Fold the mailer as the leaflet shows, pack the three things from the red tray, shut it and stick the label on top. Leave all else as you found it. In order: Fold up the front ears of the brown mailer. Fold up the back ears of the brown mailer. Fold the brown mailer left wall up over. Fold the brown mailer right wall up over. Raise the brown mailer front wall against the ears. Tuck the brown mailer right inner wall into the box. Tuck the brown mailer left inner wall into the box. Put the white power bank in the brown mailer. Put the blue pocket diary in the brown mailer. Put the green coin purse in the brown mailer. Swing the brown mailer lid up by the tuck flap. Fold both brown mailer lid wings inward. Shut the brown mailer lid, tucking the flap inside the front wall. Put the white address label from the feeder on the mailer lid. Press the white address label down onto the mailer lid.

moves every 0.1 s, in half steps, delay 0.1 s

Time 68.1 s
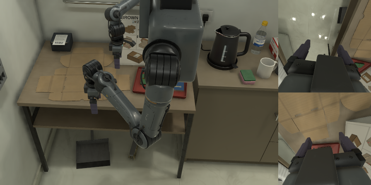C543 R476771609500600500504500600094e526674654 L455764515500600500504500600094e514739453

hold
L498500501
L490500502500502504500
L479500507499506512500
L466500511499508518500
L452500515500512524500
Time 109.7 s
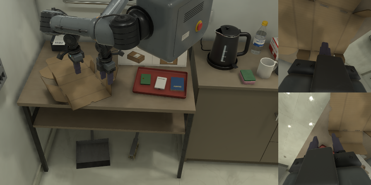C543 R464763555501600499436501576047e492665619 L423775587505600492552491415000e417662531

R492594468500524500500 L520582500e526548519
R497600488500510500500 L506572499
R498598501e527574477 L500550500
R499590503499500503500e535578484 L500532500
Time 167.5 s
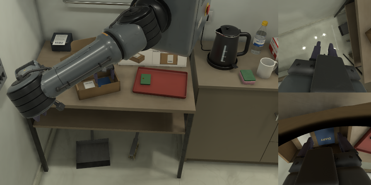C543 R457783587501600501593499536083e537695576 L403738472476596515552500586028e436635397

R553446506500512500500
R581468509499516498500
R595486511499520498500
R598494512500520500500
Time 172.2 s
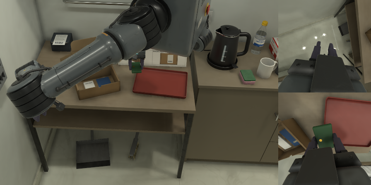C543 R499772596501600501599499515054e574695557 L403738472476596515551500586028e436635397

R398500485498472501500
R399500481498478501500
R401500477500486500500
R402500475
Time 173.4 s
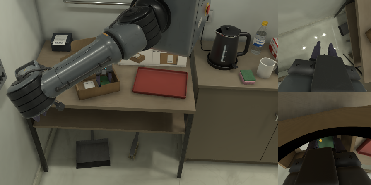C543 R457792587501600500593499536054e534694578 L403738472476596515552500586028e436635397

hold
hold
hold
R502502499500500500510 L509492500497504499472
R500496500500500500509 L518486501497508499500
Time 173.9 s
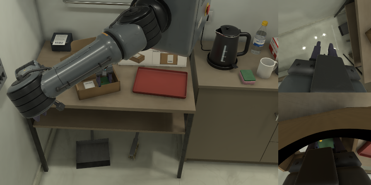C543 R457793588501600500593499535054e533694578 L403738472476596515552500586028e436635397

R499466498 L521482502497508499500
R500432496500500500493 L522484501497508499500
R500418491498498501500 L521484503497510499500
R502422479497494503500 L521484502497510497500
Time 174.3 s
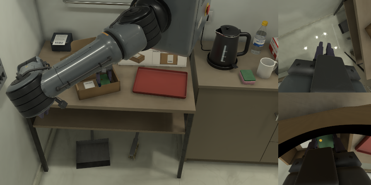C543 R457785587500600500593500536053e537695576 L408734472477596514557501582007e437634396

R502444446494488507500 L521482502497508497500
R505466414492482510500e529508462 L521482502496508500500
R505482396489478514500 L522484501496508500500
R502488395487476515500 L521484503497508497500
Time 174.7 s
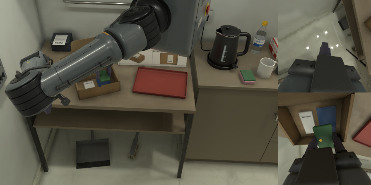C543 R457772576495600496590506544053e543697568 L412730473479597513562503578000e436632396

R502490394486476513500 L521484503497510497500
R503490393487476515500 L519482502497510499500
R504490395487476515500 L519484502497508499500
R505492396487476515500 L523484503497508499500
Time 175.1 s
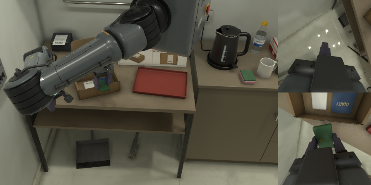C543 R458770552486598485579520558053e550698562 L417727473481597512568504573000e436631396

R502490395489476514500e514500496 L521482503497510499500
R503490402489478514500e510500498 L519484502497508497500
R504494441493486508500e505500497 L510492502497504499500
R503498483
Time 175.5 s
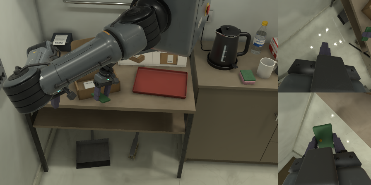C543 R459768529479594473564534569053e553698560 L421723474483598511572505569000e435630396

hold
R498500501 L500500500
B500500499
B502498493
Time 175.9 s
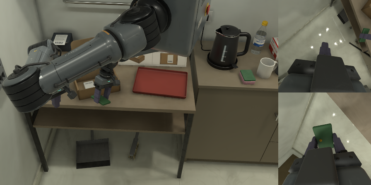C543 R459768527479594471563535570053e553698560 L422723474483598511573505568000e435630397

B505494482
B508489470
B510484458
B510479447
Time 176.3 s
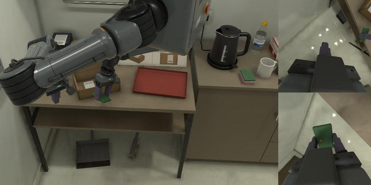C543 R460768534478594473566535566053e556698562 L420723483483598512576505564000e429630405

B511476439
B513474433
B515473428
B517472426
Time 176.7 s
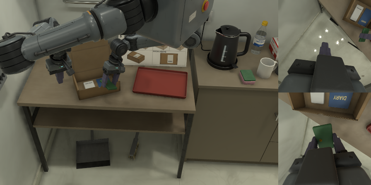C543 R467768559473594477577535553053e567698569 L419723516486598515587505549000e414630438

B518473426
B518475429
B517477434
B515479441
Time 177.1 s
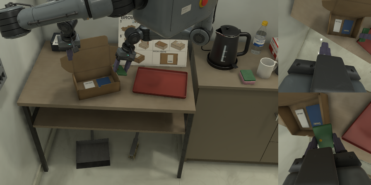C543 R481768588469594484587535534053e580698575 L424723557490598518596505528000e401630482

B513482450
B510485460
B507490471
B504494483
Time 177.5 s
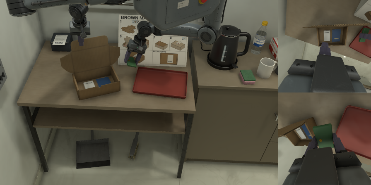C543 R494768606466594489592535519053e590698577 L433723585493598519599505513000e399630514

hold
hold
hold
hold
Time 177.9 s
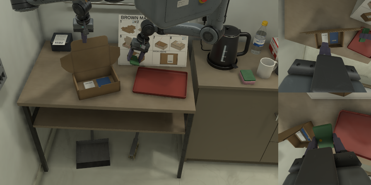C543 R497768608466594490592535517053e592698577 L435723589493598519599505510000e399630520

hold
R470494463500490509490 L506484493496510500500
R438490427500480515500 L507472492492518502500
R427498417501478517500 L496484515
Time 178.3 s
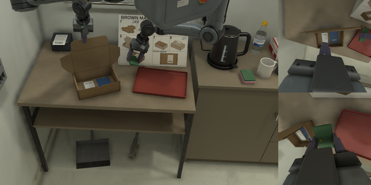C543 R495767605464593489591538520053e592698577 L436721588494598518600505507000e399629520

R430510429500482515500 L487506543
R440534451500490509500 L481516555
R449552471500496504500 L481516550
R470538487 L487510530
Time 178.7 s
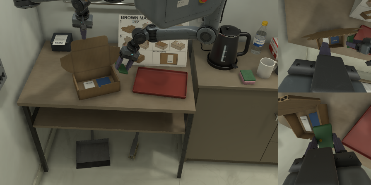C543 R479770590457589484583546531052e586698578 L434721596494599516600506502000e399629526

hold
L501500502
R503500501
hold
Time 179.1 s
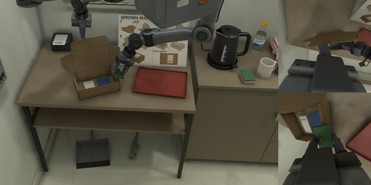C543 R476775588456588484583547532052e582698579 L432722599494599516600506502000e400630529

hold
R501500502 L503500501500502500500 B500500501
R504500505500502500500 L506500508 B499501503
R508500512 L508500516500504500500 B498502507
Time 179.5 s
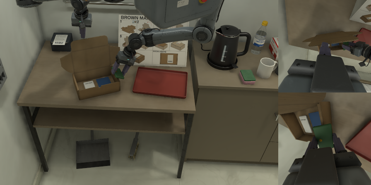C543 R476775588456588484583547531052e582698579 L432722600494598516600506501000e400630529

R511500515498504501500 L512500521500504500500 B498503510
R514500520498506501500 L515500528500504500500 B497504513
R516500526500506500500 L519500535500506500500 B497505516
R520500528500506500500 L522500538500508500500e511500543 B496506518
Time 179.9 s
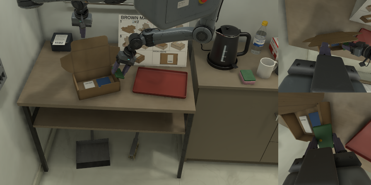C543 R476775589456588484583547531052e582698579 L432722600494598516600506501000e401631529

R520500533500508500500 L524500542500508500500e513498547 B496507519
R522500534500510500500 L527500545500508500500 B496507520
R524500533500510500500 L526500547500508500500 B495506522
R524500533500508500500e520502510 L526500547500510500500 B495506522
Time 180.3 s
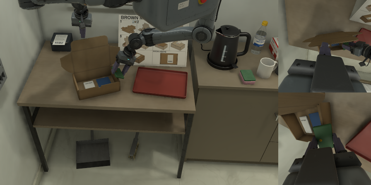C543 R476775589456588484583547531052e582698579 L432722600494599516600506501000e403631528

R523500531500508500500 L527500545500510500500 B495507521
R520498533500508500500 L525498544500508500500 B496507520
R517498527500506500500 L521498541500506500500 B496506518
R517500527502506499500 L519500535500506500500 B497505516
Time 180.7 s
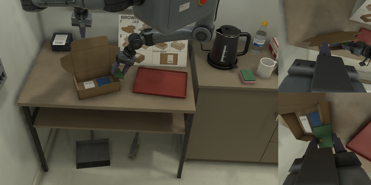C543 R475775588456588483583547531052e582698580 L432722600494599516600506501000e405633526

R517502523500506500500 L518500529502506499500 B497504513
R511500515500504500500 L513500523 B498503511
R507500510500502500500 L509502516500502500500 B498502508
R503500507500502500500 L504500509
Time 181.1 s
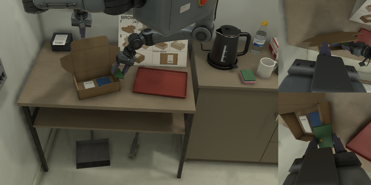C543 R476775588456588484583547531052e581698580 L432722600494598516600505501000e407633524

hold
hold
L500500500
hold
hold
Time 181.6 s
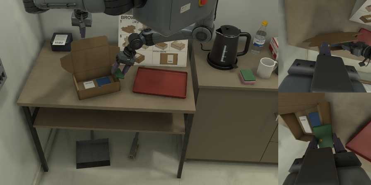C543 R476775588456588484583547531052e582698580 L432722600494598516600506501000e408633525

L500498500
R500498500e502508499 Le498504501
Re505518496 Le497508499
Re506526495 Le496512500
Re504530494 Le496514500
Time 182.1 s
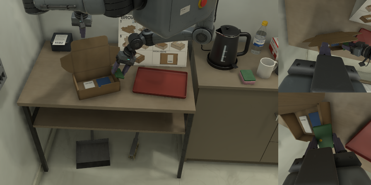C543 R476775588456588484583547531052e582700579 L432722600494598516600506501000e408634524

Re504534494 Le496518500
Re503536492 Le496518500
Re502536490 Le496516500
Re500530491 L500500500e497514499
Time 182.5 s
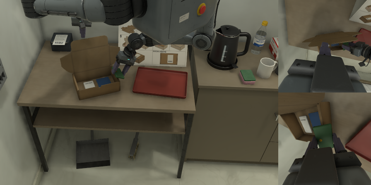C543 R476775588456588484583547531052e583707578 L432722600494598516600506501000e407638524

Re497524495 Le498512501
R498502501
hold
hold
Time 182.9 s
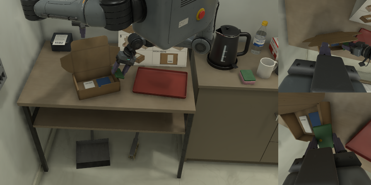C543 R476775588456588484583547531052e583712577 L432722600494598516600506501000e406640524

R500500500
L500502500
hold
R498500501501500497504
R479490503509500472500
R455478508521500444500
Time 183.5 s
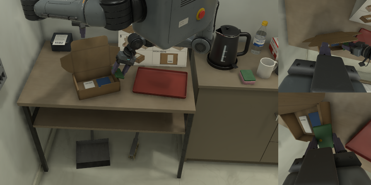C543 R476775589457589484583546531052e583712577 L432722600494598516600506501000e406640524

R431480503521500446500
R427496494517500459500
R444524488509500472500
R458548491507500481500
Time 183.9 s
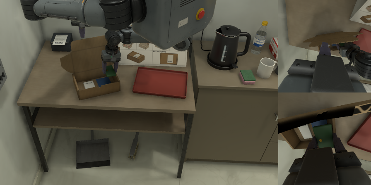C543 R463773589491600497593509535053e555710581 L432722600494598516600506501000e406640524

R477568497
R494576501502500499500
R503564501
R500544500
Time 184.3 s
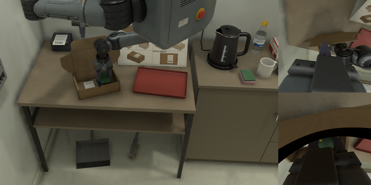C543 R457787588501600500594499535053e542705587 L432722600494598516600506501000e406640524

R499522498
hold
hold
hold
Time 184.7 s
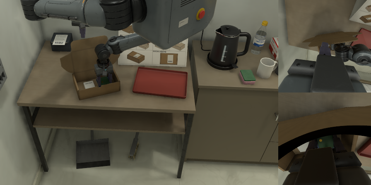C543 R457793588500600500594500535053e540704588 L432722600494598516600506501000e406640524

R500500500500500500514
hold
hold
hold
hold
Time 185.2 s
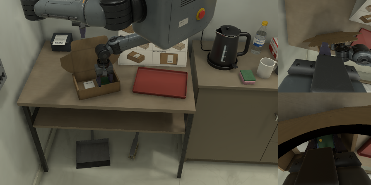C543 R458793588500600500594500535064e540704588 L432722600494598516600506501000e406640524

hold
R500496500
R500468500
R500436500
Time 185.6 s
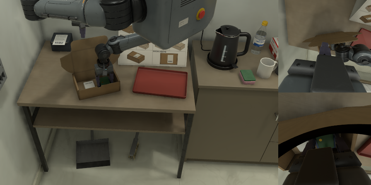C543 R458792588500600500594500535067e540704588 L432722600494598516600506501000e406640524

R502422499498500501500
R506424499497500503460
R526446499493500514460
R548472500490500527460e596534474
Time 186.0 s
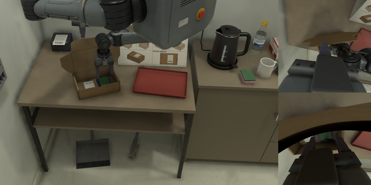C543 R458775588496600498594504535067e546707584 L432722600494598516600506501000e406640524

R564490499487500534500e615530478
R564496499485500540460
R553508500483500541462
R543520502484500538500
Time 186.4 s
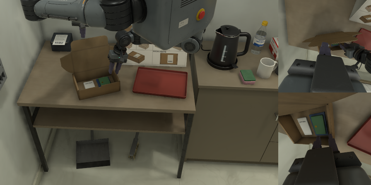C543 R471773588470595489589532533027e570713579 L432722600494598516600506501000e406641524

R526516504491500524500
R510506502498500510500
R497500499499500503500
hold
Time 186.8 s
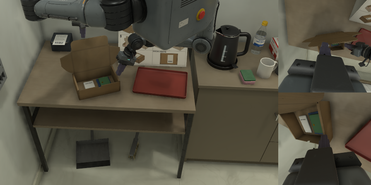C543 R476775588456588484582547531000e584713578 L432722600494598516600506501000e406641524

hold
hold
hold
R500514500 L502512495e500498500
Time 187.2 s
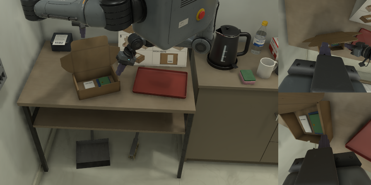C543 R476775588456588483583547531000e583713578 L432722600494598516600506501000e406641524

R500526500 L503524492e497490499
R500522500 L501524493
R500512500 L500516496
R503510501 L503508488e497492495
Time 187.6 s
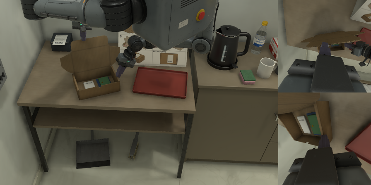C543 R476779588456588483582547531000e583713578 L433726599494598516600506501000e406640524

L510508473e493478490
L511510471
L510510473
L510514473
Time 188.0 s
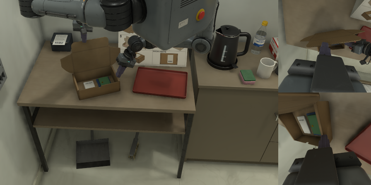C543 R476779588455588483582548531000e584713578 L434726595494598517600506501000e405637522

L509520472
L510524473
L508528474
L509532476
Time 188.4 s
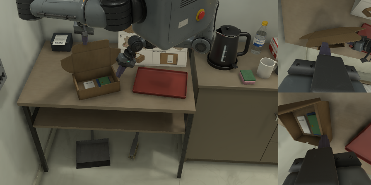C543 R476779588455588483582548531000e584713578 L436727590494598518600506501000e404638519

L508536479
L508540479
L507538481
L505538482
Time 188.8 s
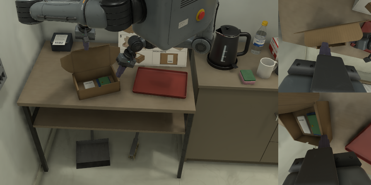C543 R476779588455588483582548531000e584713578 L438733586494598517600506501000e404641517

L504538485
L502540490
L502540495
L500540500
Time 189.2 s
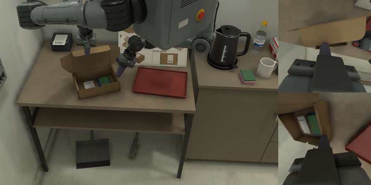C543 R476779588455588483582548531000e583713578 L439741583494598516600505501000e404645515

R504504500 L498534496
R520484506 L498502466
R534458513e525494493 L491472434
R540444515e524494489 L464464426498498496500
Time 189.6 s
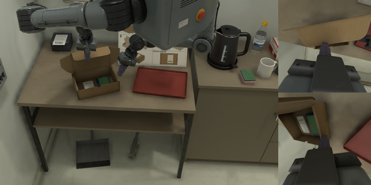C543 R479776589456588483583547531000e585713578 L438743578494598517600505501000e404648513

R537442518e513496485 L434474438498494490500
R536442521e502500486 L416498457498488477500
R535442523e495500498 L415522473497482464500
R532444531e498500534 L415536484495478456500
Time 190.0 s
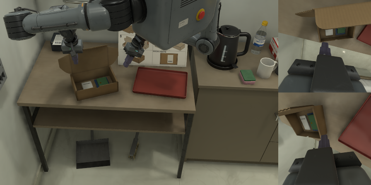C543 R487763593456588484583547531000e588712575 L424741566506599515599493508000e400642493

R528448542e505496573 L414536491495476456500
R514462553e504492595 L419536502497478460500
R498478558e498486600 L424534513496480462500
R483492563e492480596 L435528541496486473500
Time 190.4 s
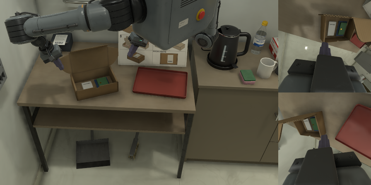C543 R492753603456588484583547531000e589711588 L406749565535592515589462525000e401646492

R474500567e489476591 L448522573498490486500
R470504558e482476576 L468516588499494494500
R467506544e478480558 L486510584
R476504524e485488534 L493506552
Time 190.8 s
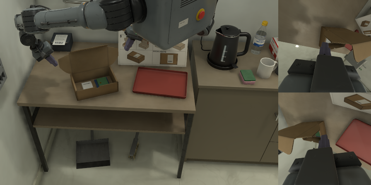C543 R486753616456588484583547531000e586706607 L396753581545588517582452531000e406652517

Re494496511
hold
hold
R527500510e533484520 L473500490
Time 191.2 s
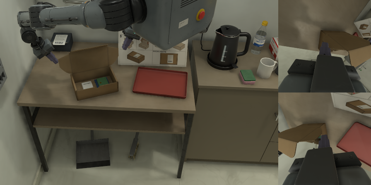C543 R484753618456588483583547531000e584705612 L396754585544588517582453531000e410653526

R543500517e558468539 L455500483
R508500503e520478533 L489500496
R458500480e468500512 L528502509
R456500476 L520498504
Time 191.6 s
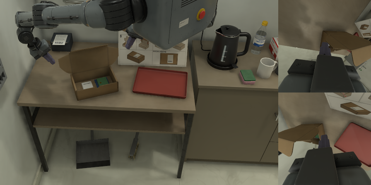C543 R487753619456588484583547531000e590700618 L393754584544588517582453531000e412653529

R485500491 L505498502
hold
L505502502500502500500
R497500499
